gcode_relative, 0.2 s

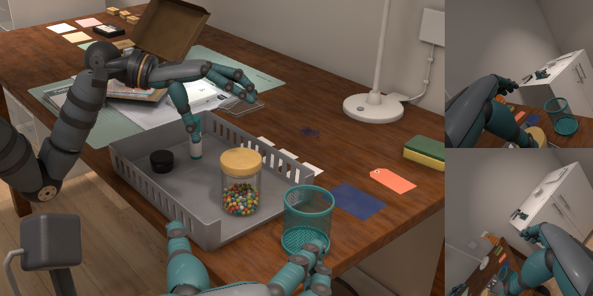R 524 -112 1065, 4 99 -16, 99 -5 -9, 96, tips 15 -12 123, 21 106 124, 4 106 125, -13 107 122, -28 104 102. L 448 330 957, 63 -15 -76, -77 -10 -63, 96, tips 15 12 123, 21 -106 124, 4 -106 125, -13 -107 122, -28 -104 102. Camera 553 -453 1355, -12 86 -50, 99 13 -1

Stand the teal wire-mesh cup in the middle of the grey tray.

T2 G91 G1 X25.7 Y-12.8 Z-7.2 A6.3 B3.6 C-3.9 S96.0
